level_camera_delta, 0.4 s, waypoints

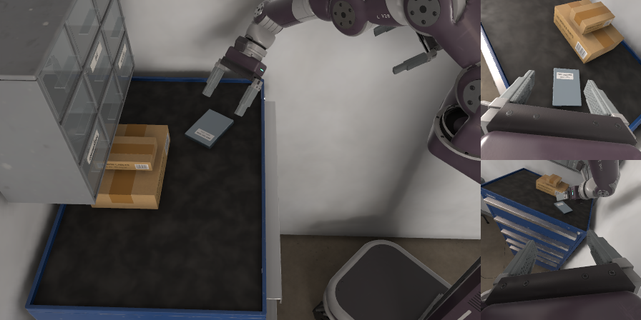R 344 607 824, -89 44 -15, -34 -40 85, 94. L -39 719 770, -49 66 -57, -77 -1 64, 94. Camera 819, 0 78 63, 100 0 0

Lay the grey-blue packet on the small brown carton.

R500500500500500500500 L523503518501487498500
